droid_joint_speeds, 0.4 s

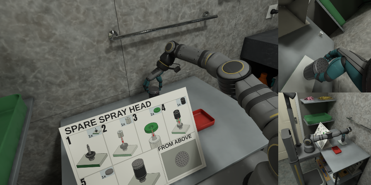R joints 25 79 71 35 -32 77 -74, 632 39 128, 0 1 -100, 23 97 1, 46, tips 14 10 104, 18 69 105, 4 69 105. Torso joints 588. Base. Camera 9 337 575, 79 -28 -55, -39 -91 -10

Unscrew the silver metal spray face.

[0.02, -0.03, -0.01, 0.06, -0.01, -0.03, 0.04, 0.39, -0.001, -0.069, 0.015, 0.001, 0.044, 0.007, 0.000, 0.022, 0.004, 0.000, 0.000, 0.000, 0.000]
